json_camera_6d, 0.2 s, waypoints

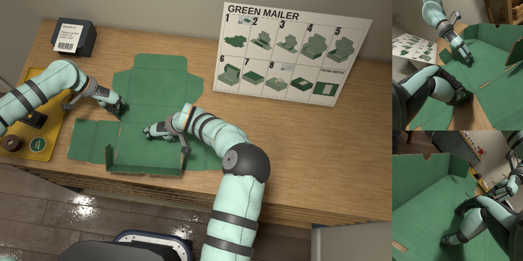R -116 27 987, -2 35 94, -99 -14 3, 60, tips 13 2 104, 18 74 105, 3 75 105. L -261 -62 973, 0 47 88, -100 2 0, 0, tips 12 -32 104, 18 -41 105, 1 -44 105. Base. Camera 950, 0 -35 -94
{"right": {"position": [-0.116, 0.027, 0.987], "rotation": [-0.144, 0.928, -0.345, -0.989, -0.141, 0.035], "gripper": 0.060, "thumb": [0.013, 0.002, 0.104], "index": [0.018, 0.074, 0.105], "middle": [0.003, 0.075, 0.105]}, "left": {"position": [-0.261, -0.062, 0.973], "rotation": [0.017, 0.882, -0.472, -1.000, 0.017, -0.004], "gripper": 0.000, "thumb": [0.012, -0.032, 0.104], "index": [0.018, -0.041, 0.105], "middle": [0.001, -0.044, 0.105]}, "base": [0.000, 0.000, 0.000]}

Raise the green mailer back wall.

{"right": {"position": [-0.114, 0.033, 0.999], "rotation": [-0.144, 0.926, -0.349, -0.989, -0.140, 0.036], "gripper": 0.058, "thumb": [0.013, 0.005, 0.104], "index": [0.018, 0.075, 0.106], "middle": [0.003, 0.074, 0.105]}, "left": {"position": [-0.256, -0.058, 0.973], "rotation": [-0.013, 0.887, -0.461, -1.000, -0.015, -0.001], "gripper": 0.000, "thumb": [0.019, -0.070, 0.080], "index": [0.015, -0.014, 0.088], "middle": [0.005, -0.031, 0.098]}, "base": [0.000, 0.000, 0.000]}
